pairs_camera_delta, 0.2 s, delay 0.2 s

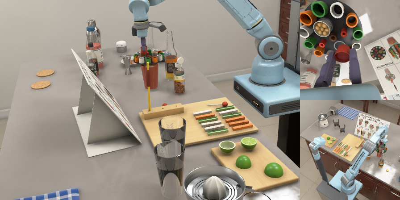R -27 -229 1641, 9 91 41, -3 42 -91, 28. Base. Camera 714, -8 -90 -43

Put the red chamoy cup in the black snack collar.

position x=-11 y=+10 z=+23 rotation rx=+0.9 ry=-0.4 rz=+0.6 grip=-6 | base forward=+0 left=+0 turn_left=+0.0
